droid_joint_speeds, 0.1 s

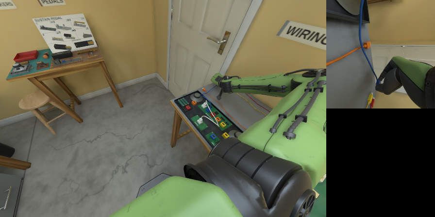R joints -37 95 88 -33 54, 468 -681 40, 12 -79 -60, 99 10 6, 3, tips 15 34 125, 16 60 126, 7 45 63, -10 43 56. Torso joints 581. Base. Head -29 52. Camera 116 -37 528, 55 -30 -78, -48 -88 0

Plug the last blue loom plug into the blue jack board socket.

[-0.01, 0.02, -0.01, 0.01, 0.01, 1.00, 0.000, 0.000, 0.000, 0.000, 0.000, 0.000, 0.000, 0.000, 0.000, 0.000, 0.000, 0.000, 0.085, 0.000, 0.000, 0.00, 0.00, 0.00]
